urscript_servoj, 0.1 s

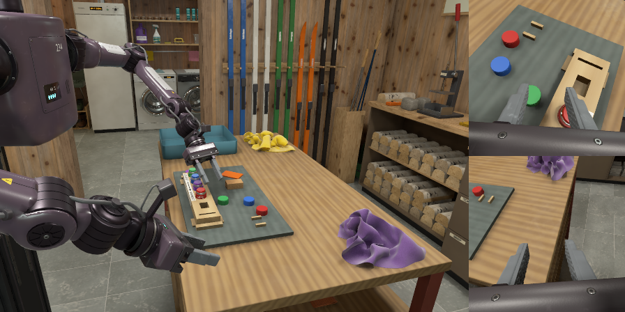R joints 7 94 -46 120 2 -3 -106, 484 -291 1034, 71 42 -57, 50 -86 0, 45. L joints 77 68 -115 107 -12 4 -114, 497 177 964, 41 -60 -69, -82 -57 0, 46. Torso joints 857. Base. Camera 505 -786 1414, 6 93 -36, 100 -6 1
servoj([0.1153, 1.6432, -0.7995, 2.1003, 0.0274, -0.0498, -1.8484]) # right
rq_move(150) # right
servoj([1.3489, 1.1896, -2.0034, 1.8687, -0.2149, 0.0647, -1.9940]) # left
rq_move(149) # left
set_torso([0.857])
set_base([0.000, 0.000, 0.0000])

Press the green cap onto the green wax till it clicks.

servoj([0.1149, 1.6441, -0.7998, 2.1009, 0.0284, -0.0497, -1.8484]) # right
servoj([1.3748, 1.1307, -2.0013, 1.7248, -0.2708, 0.3054, -2.1024]) # left
set_base([0.000, 0.000, 0.0002])
